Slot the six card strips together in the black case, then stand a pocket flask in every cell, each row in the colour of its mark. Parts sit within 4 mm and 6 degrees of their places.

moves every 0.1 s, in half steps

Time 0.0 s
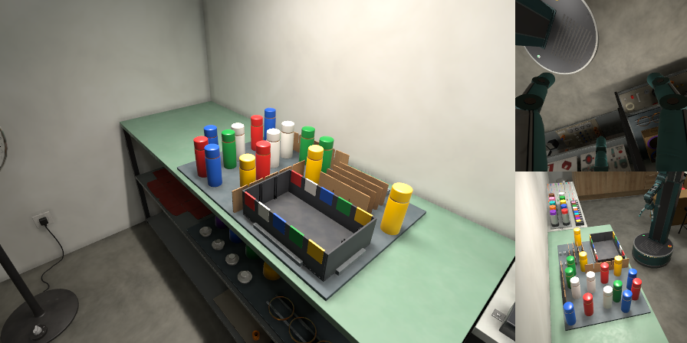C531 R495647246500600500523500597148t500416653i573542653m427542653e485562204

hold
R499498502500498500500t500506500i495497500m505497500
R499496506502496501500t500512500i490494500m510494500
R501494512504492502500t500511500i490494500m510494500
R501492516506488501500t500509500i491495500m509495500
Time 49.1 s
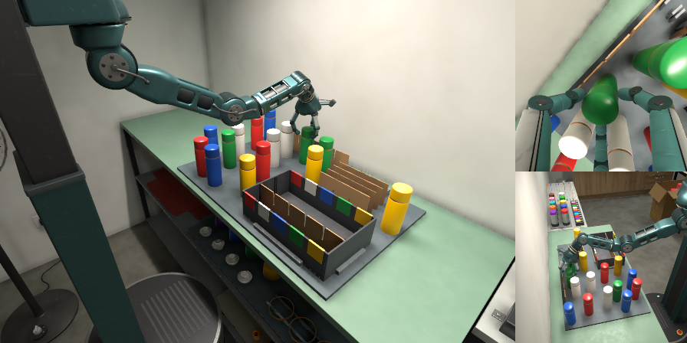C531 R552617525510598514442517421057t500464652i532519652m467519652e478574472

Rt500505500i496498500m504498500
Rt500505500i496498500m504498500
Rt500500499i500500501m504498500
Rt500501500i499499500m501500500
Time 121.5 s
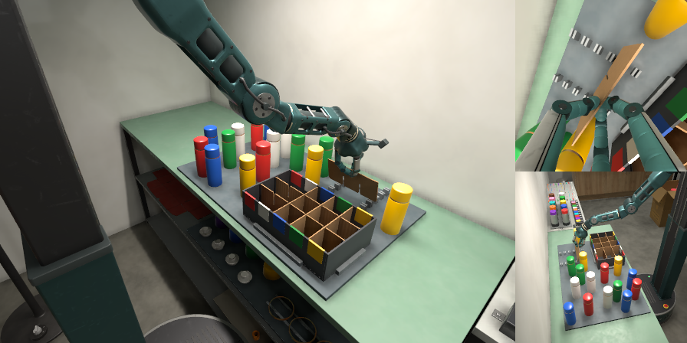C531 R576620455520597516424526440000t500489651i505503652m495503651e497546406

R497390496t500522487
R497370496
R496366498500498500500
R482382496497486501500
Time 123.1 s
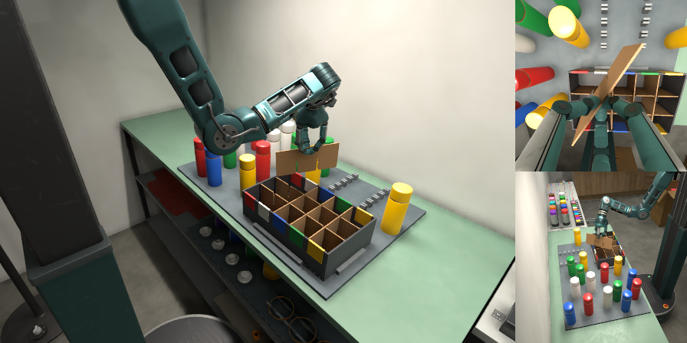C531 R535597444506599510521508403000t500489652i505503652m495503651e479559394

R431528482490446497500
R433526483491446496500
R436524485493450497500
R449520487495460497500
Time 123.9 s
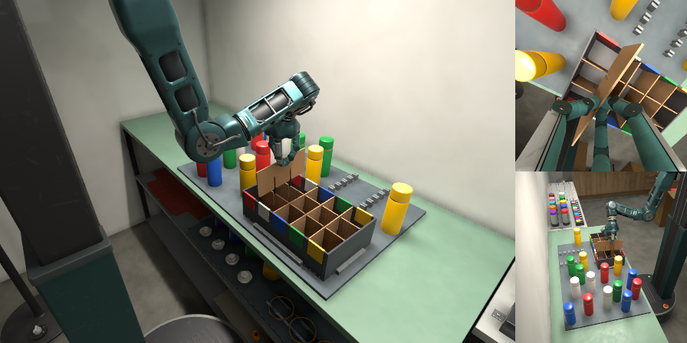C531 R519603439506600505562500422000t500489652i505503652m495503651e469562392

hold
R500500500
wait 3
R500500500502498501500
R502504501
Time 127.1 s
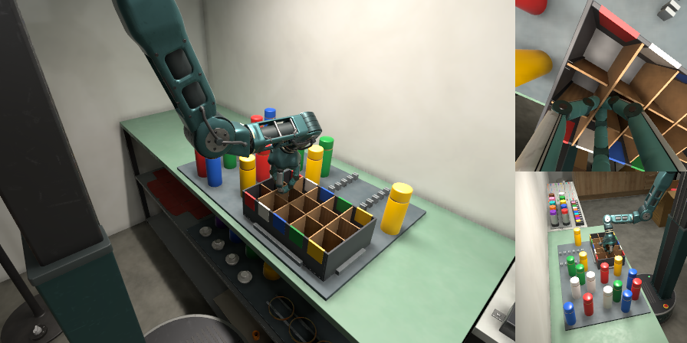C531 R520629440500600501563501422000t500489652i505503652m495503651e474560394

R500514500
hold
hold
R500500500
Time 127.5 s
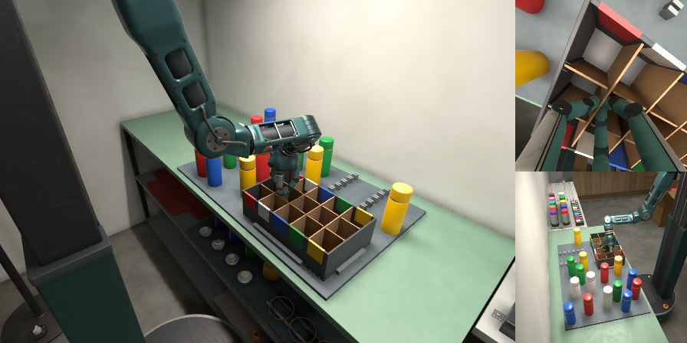C531 R520631440500600501563501422000t500489652i505503652m495503651e474560394

hold
hold
hold
R498502499t500519489i475486480m522487482
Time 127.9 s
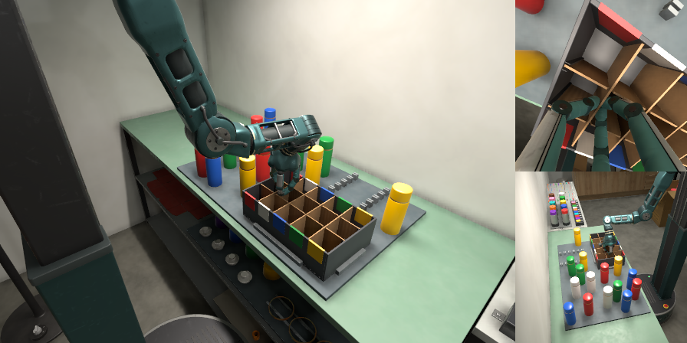C531 R520630440500600501563501422000t500489652i505503652m495503651e474560394

R498504499t500508496i489494493m510494494
Rt500499500i501500500m499500500
Rt500499500i502501500m498501500
Rt500499500i502501500m498501500
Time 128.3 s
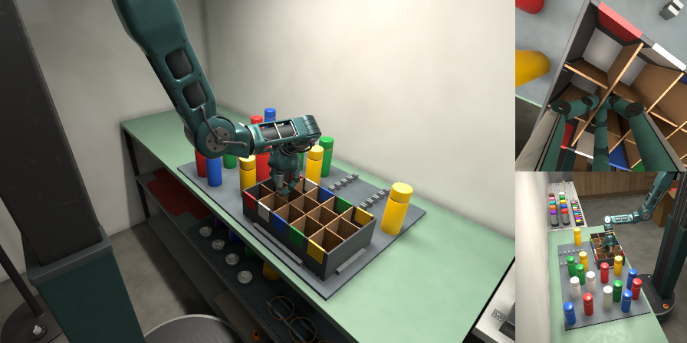C531 R520631440500600501563501422003t500487652i507504653m493504652e474560394

Rt500499499i502501499m498501499
R500500500t500496500i504502500m496503500
R500494500t500489500i513508499m488507500
R500476500t500484501i520512500m481511501
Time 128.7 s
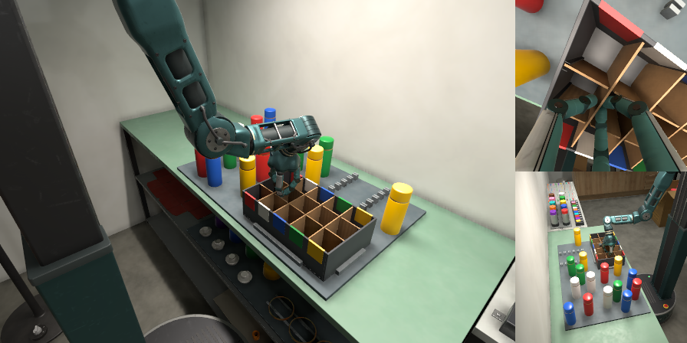C531 R520631440500600501563501422009t500482652i509505651m491505650e474560394

R503458499500502500500t500482500i527516499m473516501
R520440494500512500500t500482500i523513500m477513501
R545430489500526500500t500483500i515509501m485509501
R580434481500546500500t500487500i509505501m491505501
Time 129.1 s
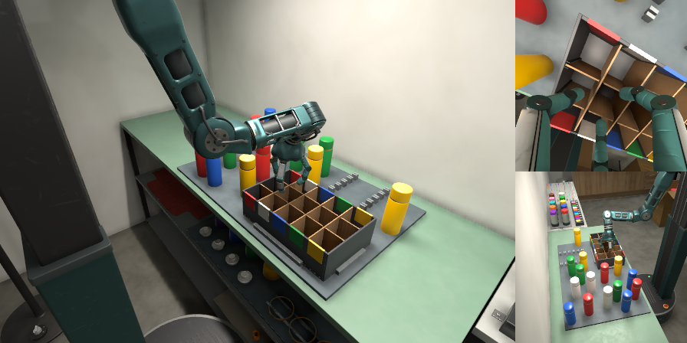C531 R524620439500600501556501417066t500459652i536521651m464521652e474560394

R605446475500560500500t500494500i504502501
R618452470500568500500m498501500
R619452469500570500500
R619450469500570500500
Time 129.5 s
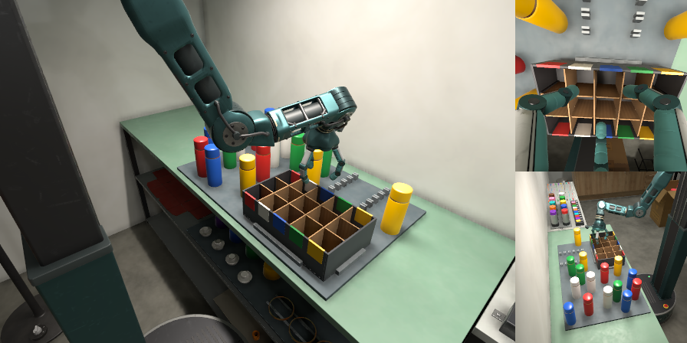C531 R546609433500600501514501401076t500453652i540523652m460523652e486556394

R618452470500570500500
R618452470498570499500
R618452470498570499500
R618450470498570499500
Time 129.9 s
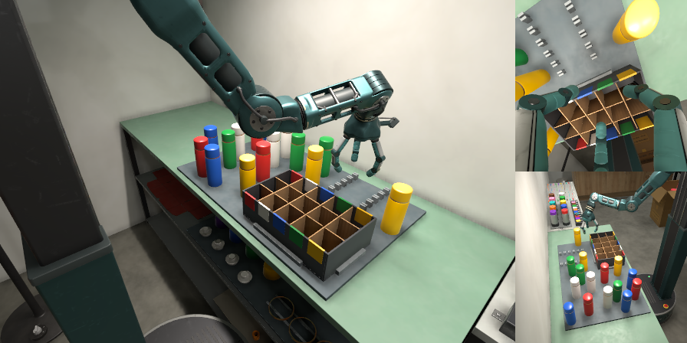C531 R570599427500600500465500406076t500453652i540523652m460523652e501547394

R616452471501568498500
R613452472501566498500
R603456474498562499500
R581464479498548499500
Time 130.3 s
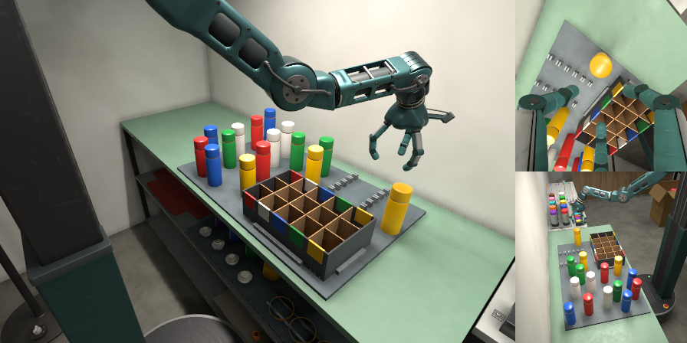C531 R594589421499600501426500433076t500453652i540523652m460523652e516532395

R555478487499532497500
R528490493499516497500
hold
hold
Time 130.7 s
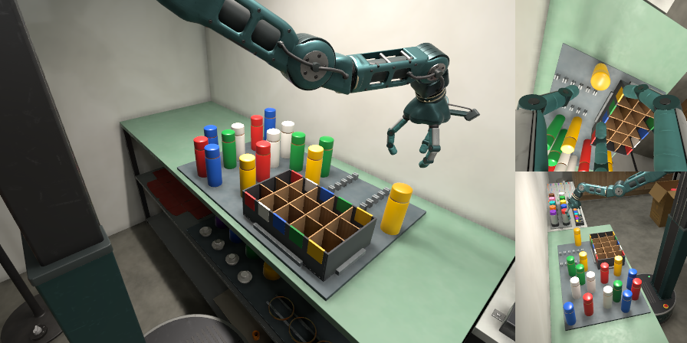C531 R601586419500600500417500445076t500453652i540523652m460523652e522525396

hold
R499500502500500500500
hold
R500504500
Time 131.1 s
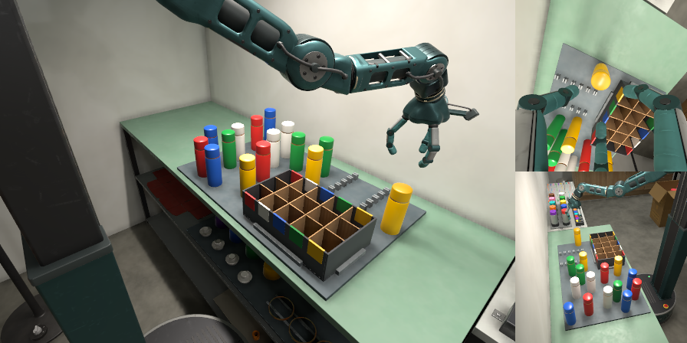C531 R601586419500600500417500445076t500453652i540523652m460523652e521525396

R500516500e500516500
R500534500e500536500
R498550499e500548500
R500556500e500546500
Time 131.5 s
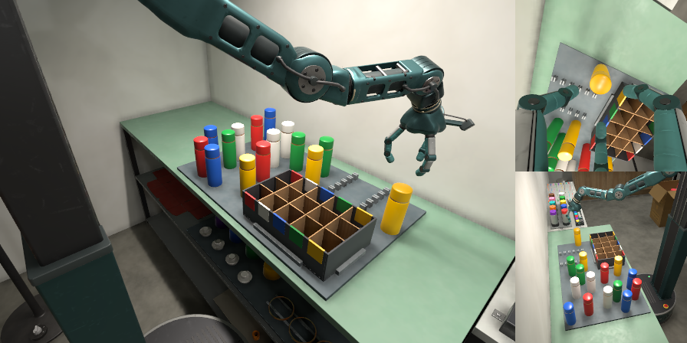C531 R601594419500600500417500445076t500453652i540523652m460523652e521531396

R500552500e500544500
R500548500e500544500
R500544500e500544500
R500540500e500544500
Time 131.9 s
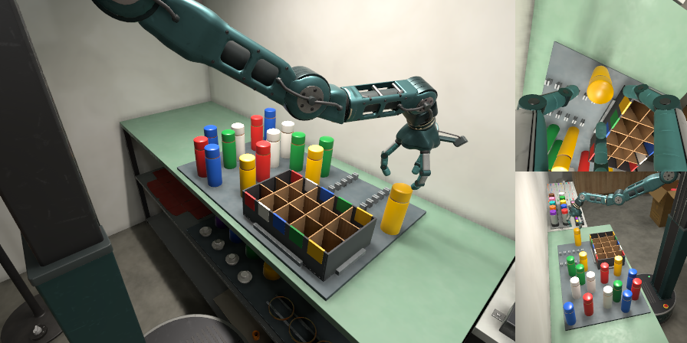C531 R601604419500600500417500445076t500453652i540523652m460523652e521540396

R500526500e500544500
hold
R500502500
hold
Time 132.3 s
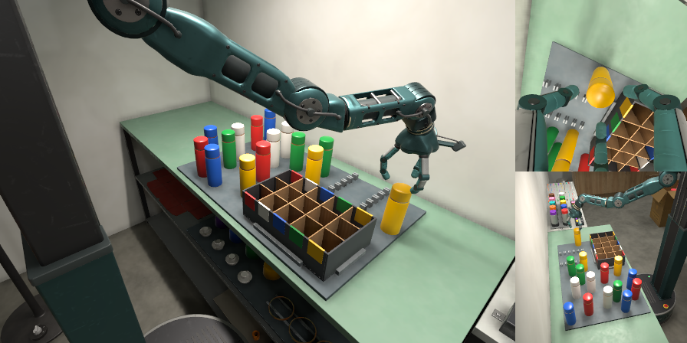C531 R601606419500600500417500445076t500453652i540523652m460523652e521545396

hold
hold
R501518503t500504500i497498500m503498500
R501534503t500505500i496498500m504498500
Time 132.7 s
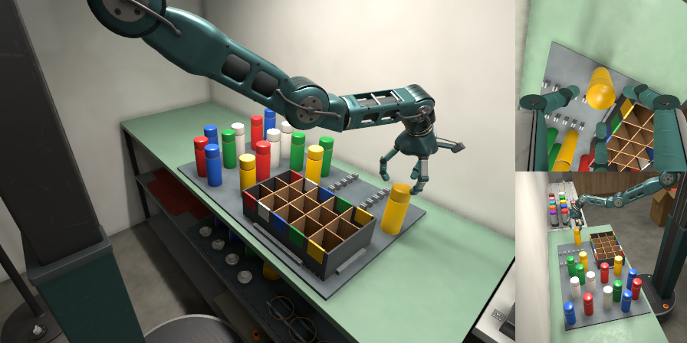C531 R601609419500600500417500445073t500455652i539523652m461523652e522545396

R501544503t500505500i496498500m504498500
R500540500t500505500i496498500m504497500
R500526500t500505500i496498500m504497500
Rt500505500i496498500m504497500
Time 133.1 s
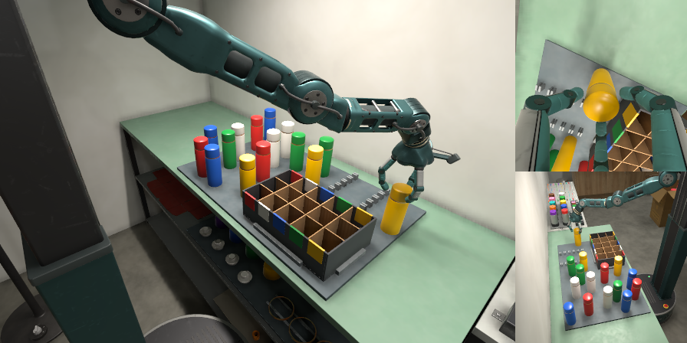C531 R601615419500600500417500445062t500461652i535520652m466520653e523542396

Rt500505500i496498500m504497500
Rt500505500i496498500m504497500
Rt500505500i496498500m504497500
Rt500505500i496498500m504497500
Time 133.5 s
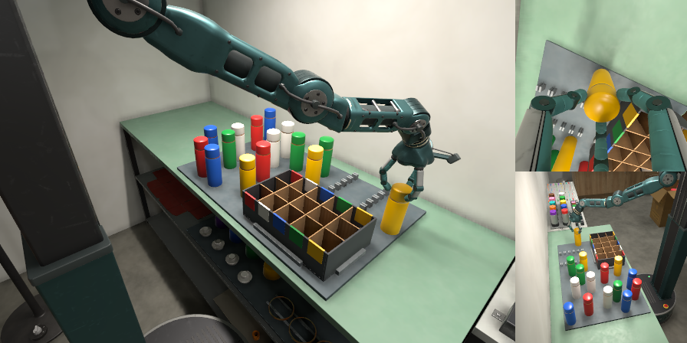C531 R601615419500600500417500445051t500468653i530517653m471517653e523542396

Rt500505500i496498500m504497500
Rt500502499i497498499m503498499
R498498499t500508497i490494496m510494496
R500492500t500513495i484491493m516491493
R500474500t500515495i482490493m518490493
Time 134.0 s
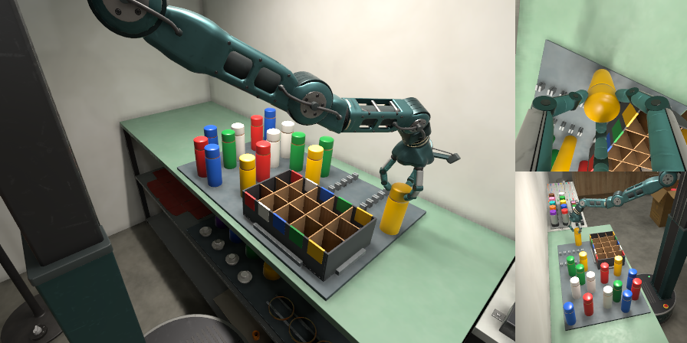C531 R601614419500600500417500445047t500469652i529516652m472516652e523543396

R500452500
R491424496
R476402491
R452400479
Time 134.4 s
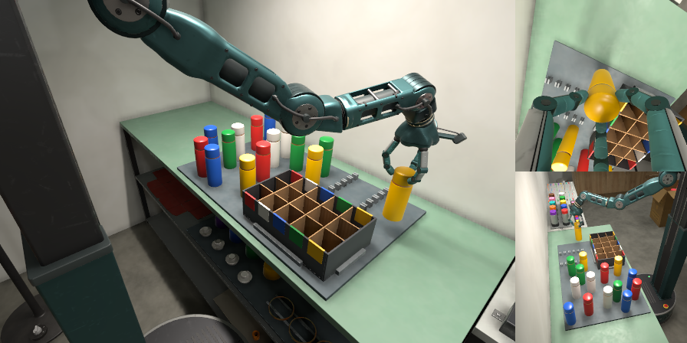C531 R598598418501600501417501445047t500469652i528516652m472516652e519548395

R428412470
R405434461
R392450457
R395470456
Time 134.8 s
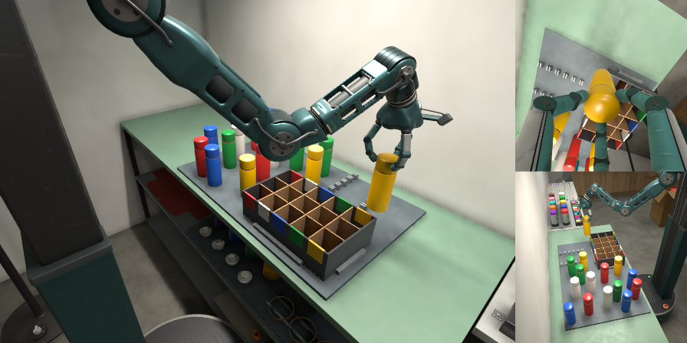C531 R579585410501600501417502445047t500469652i528516652m472516652e509561392

R408482460
R435504473
R464524487
R487526496
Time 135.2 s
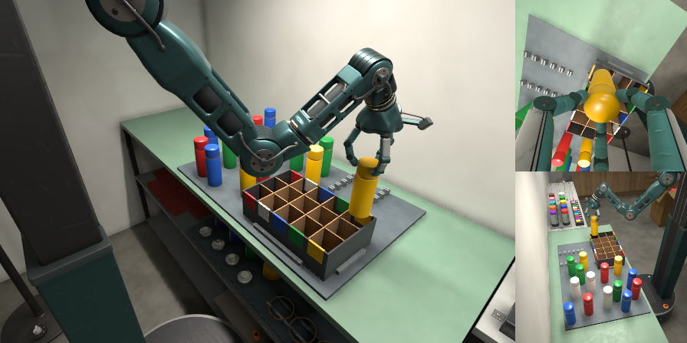C531 R567587405501600501417501445047t500469652i528516652m472516652e500568388

R498512499499500502500
hold
R500498500
hold
hold
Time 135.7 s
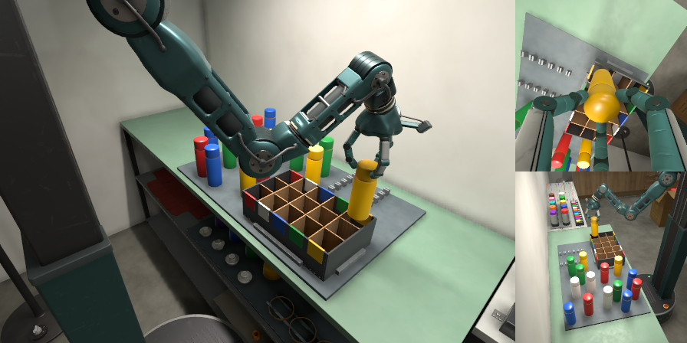C531 R567588405500600500417500445047t500469652i528516652m472516652e500569388

hold
R501520503
R501544503502500501500
R501574503
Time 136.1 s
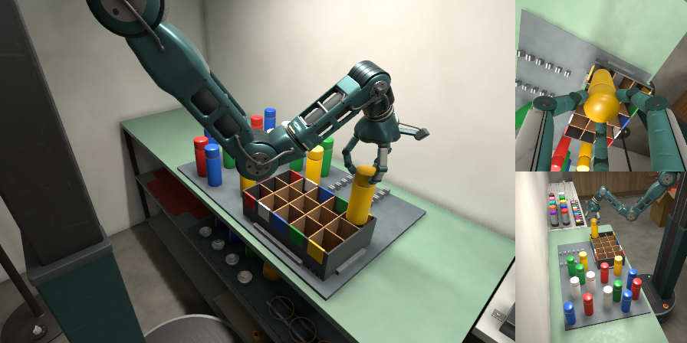C531 R568594406500600501417500445047t500469652i528516652m472516652e498570388

R500592500
R498594499
R500576500
R500550500
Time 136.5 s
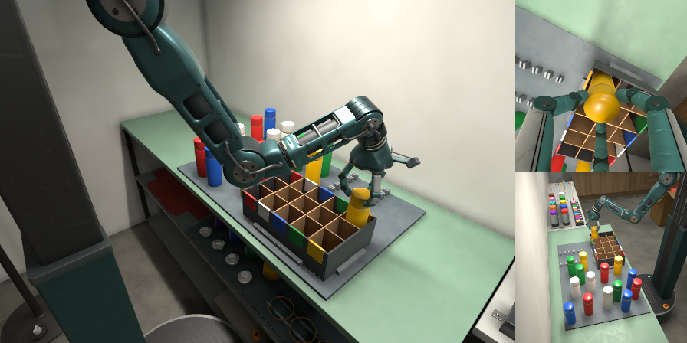C531 R568611406499600501416500445047t500469652i528516652m472516652e492574387

R500532500
hold
hold
R498500499
hold
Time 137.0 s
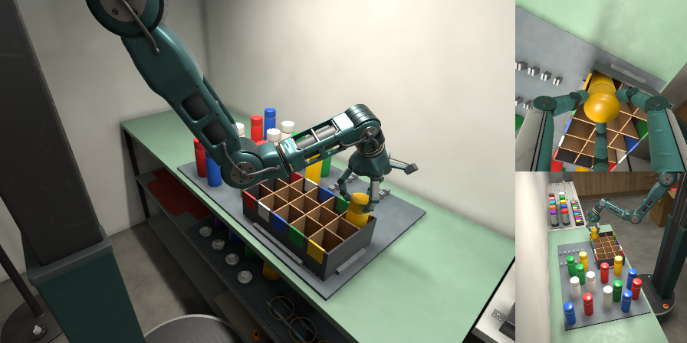C531 R568614406500600501417500445047t500469652i528516652m472516652e490575387

R500500500
hold
Rt500507498i491495497m509495497
Rt500499500i499500500m501500500
Ri501500500m499500500
Rt500499500i501501500m499501500
Rt500498500i502501500m498501500
Rt500497500i502501500m498501500
Rt500491500i507504500m493504500
R500498500t500488500i510506500m490506500
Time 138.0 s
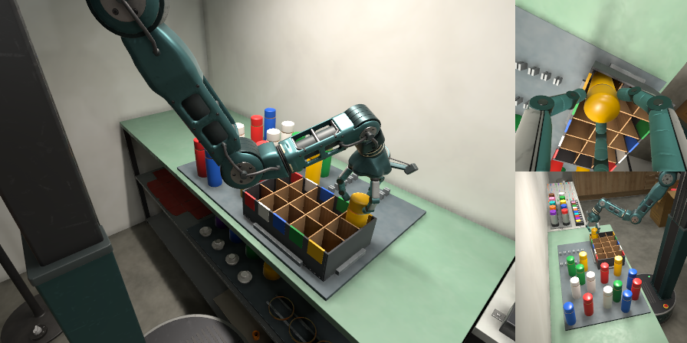C531 R568614406500600501417500445057t500464652i533519652m468518653e490575387

R500486500i507504500m492505500
R500466500
R503452499493492497500i501501500
R504446500484480492500
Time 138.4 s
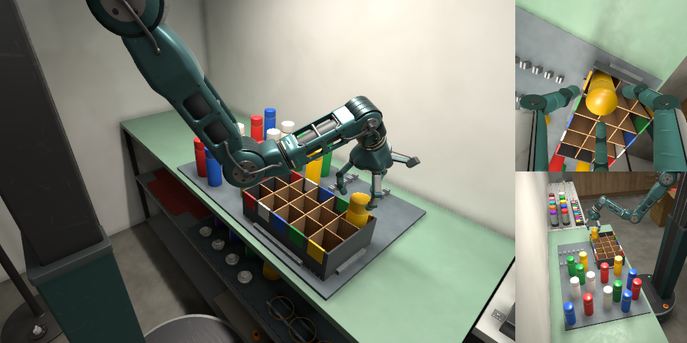C531 R568608405501600499417500444075t500454652i539523652m460523653e492574387

R506454501475468488500
R508472502466456484500
R511486505459450483500
R512490508458446482500
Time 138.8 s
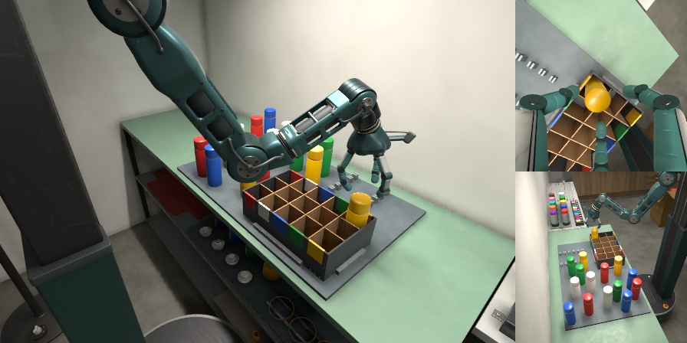C531 R570602405514597479436493423075t500454652i540523652m460523652e492573391

R514486511459446480500
R515484516459446480500
R516480521458446482500
R517476526458446482500
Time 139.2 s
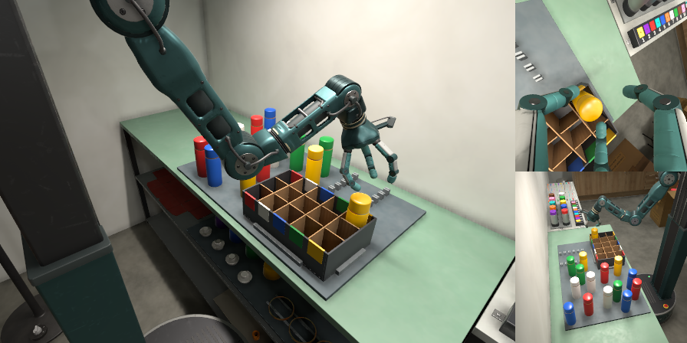C531 R574598408538584462467474409075t500454652i540523652m460523652e490574395

R516472532459444483500
R513472537459444483500
R511472543459444483500
R509472546459446483500
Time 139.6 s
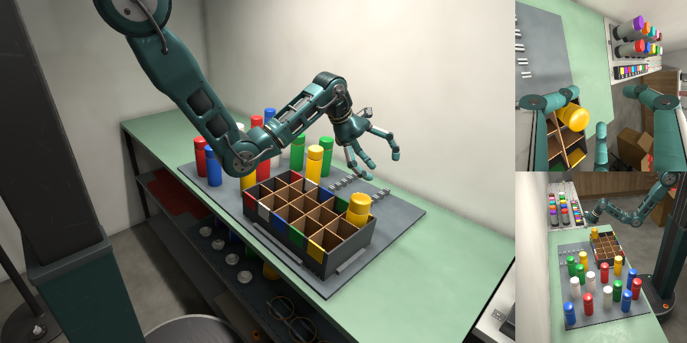C531 R577592415564566460498450414075t500454652i540523652m460523652e487575398

R506470552459446483500
R502470556459444485500
R497472561459444485500
R493474565459444485500
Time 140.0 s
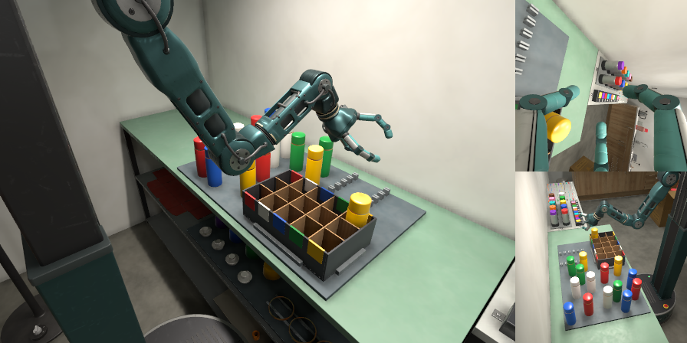C531 R579585427584547473521426436075t500454652i540523652m460523653e484575401

R489474570459444485500
R483476572460444485500
R476480573460444485500
R472484573458444486500
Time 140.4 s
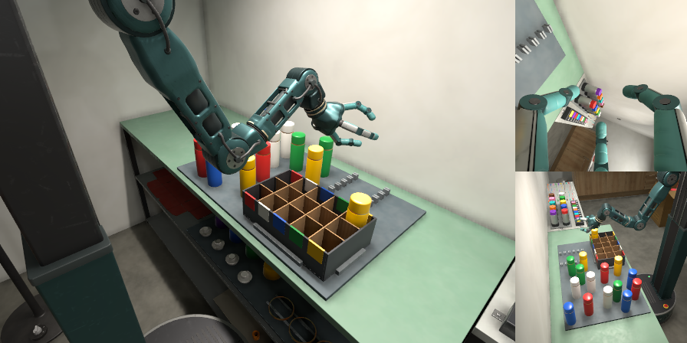C531 R576580442594533497531410470075t500454652i540523652m460523652e480576404

R467486573458444486500
R463490573458444486500
R456494572458444486500
R450498571458444486500
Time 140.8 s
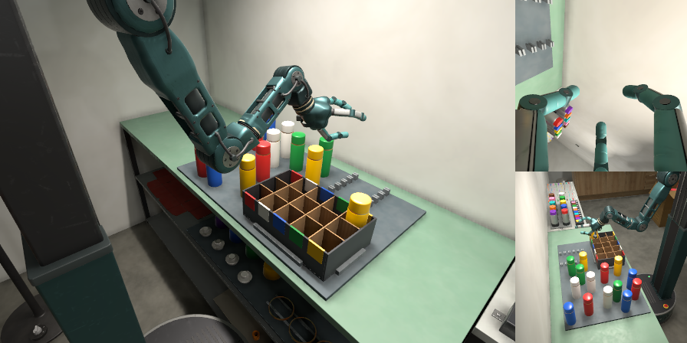C531 R568578458593527525525404511075t500454652i540523652m460523653e477577406

R446500567458444486500
R441504563457446488500
R437508558457446488500
R434512555457444488500
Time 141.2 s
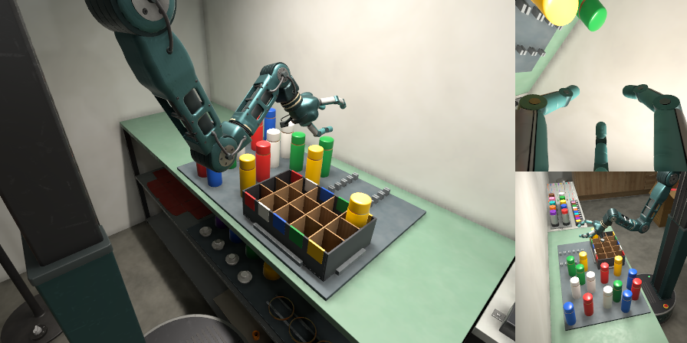C531 R556578472580531551506411546075t500454652i540523652m460523652e473577407

R430516549457444488500
R428518543454446489500
R427520536454446489500
R425522531455446487500
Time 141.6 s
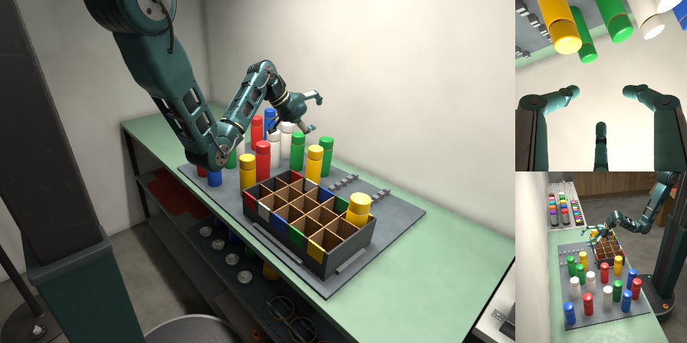C531 R541582481560545566477430568075t500454652i540523652m460523653e469578408

R425524522454446489500
R424526515454448489500
R425524508454448489500
R426526502452448488500
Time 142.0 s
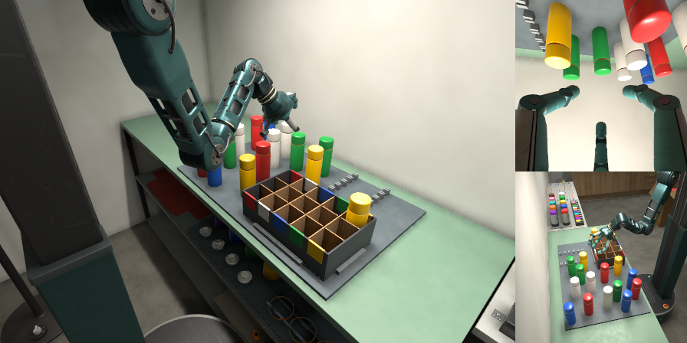C531 R525588485539563567446457572075t500454652i540523652m460523653e466579409

R430524493452448490500
R431524487452448490500
R434522480452448490500
R437522474450450489500
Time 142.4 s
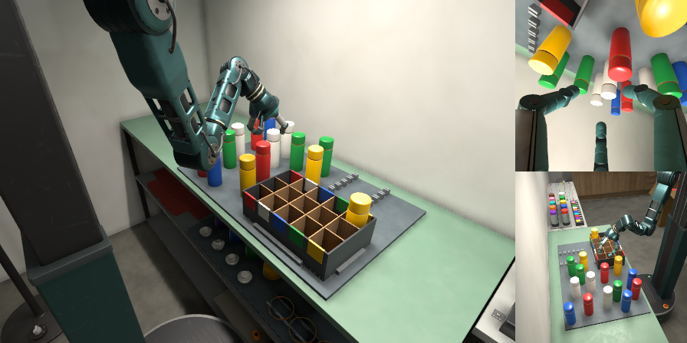C531 R510593482522582553419485557075t500454652i540523652m460523652e462579409

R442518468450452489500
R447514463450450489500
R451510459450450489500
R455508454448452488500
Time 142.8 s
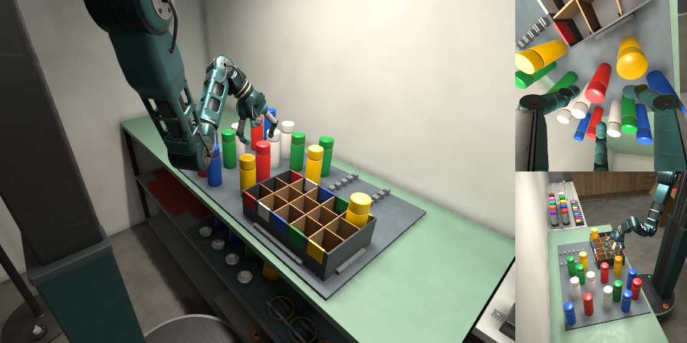C531 R498597474515595528404507527075t500454652i540523652m460523653e458579409

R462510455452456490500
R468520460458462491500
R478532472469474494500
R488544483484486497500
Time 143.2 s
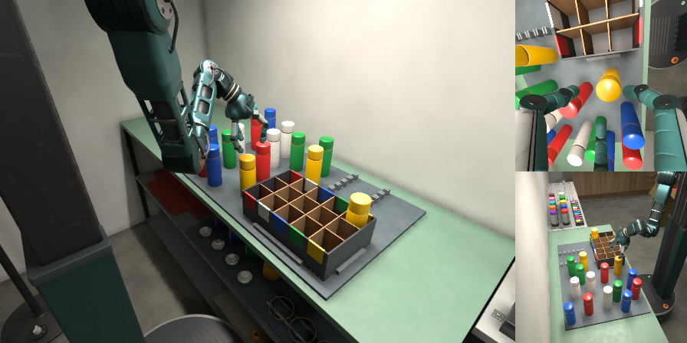C531 R492601465517598503402517497075t500454652i540523652m460523653e455580407

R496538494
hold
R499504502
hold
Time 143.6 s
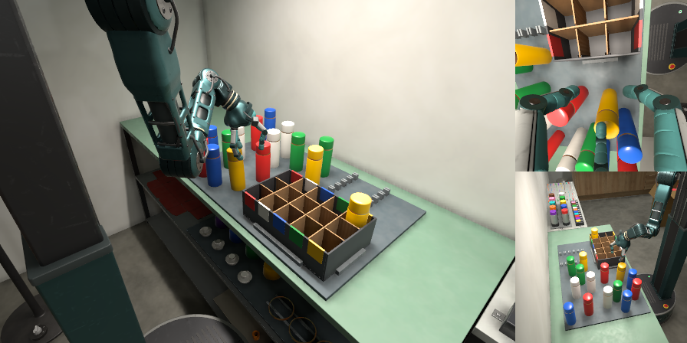C531 R491606464518598501402518495075t500454652i540523652m460523653e454581404

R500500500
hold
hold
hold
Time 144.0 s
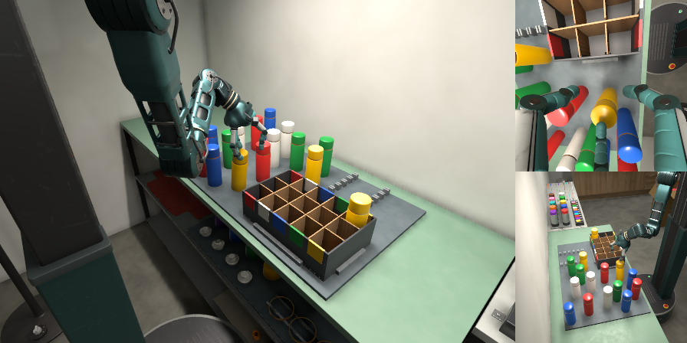C531 R491606464518598501402518495075t500454652i540523652m460523653e454581404

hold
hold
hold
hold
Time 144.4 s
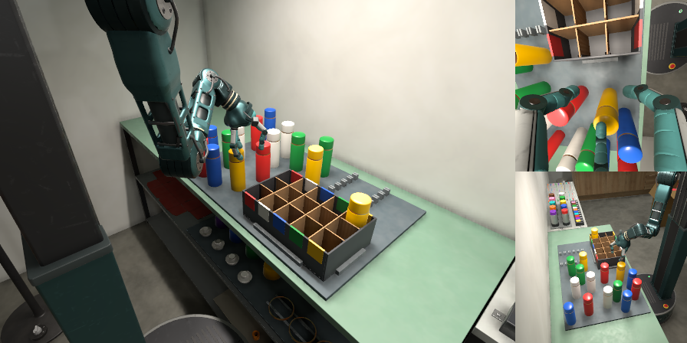C531 R491606464518598502402518495075t500454652i540523652m460523653e454581404

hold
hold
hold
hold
